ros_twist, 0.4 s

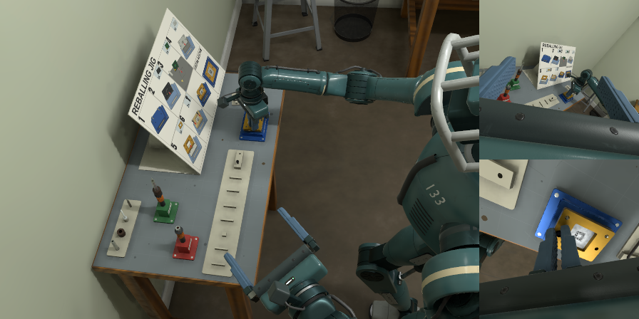R 539 -370 47, 2 1 -100, 62 -78 1, 7. L 425 190 446, 66 -75 -7, -70 -65 30, 110. Base. Camera 325 569 1240, 16 -55 -82, -98 -16 -9

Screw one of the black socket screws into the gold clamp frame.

right_twist: {linear: {x: 0.000, y: 0.000, z: 0.000}, angular: {x: -0.01, y: 0.01, z: -0.01}}
right_gripper: {position: 0.021}
left_twist: {linear: {x: 0.000, y: 0.000, z: 0.000}, angular: {x: 0.00, y: 0.00, z: 0.00}}
left_gripper: {position: 0.110}
cmd_vel: {linear: {x: 0.000, y: 0.000}, angular: {z: 0.000}}
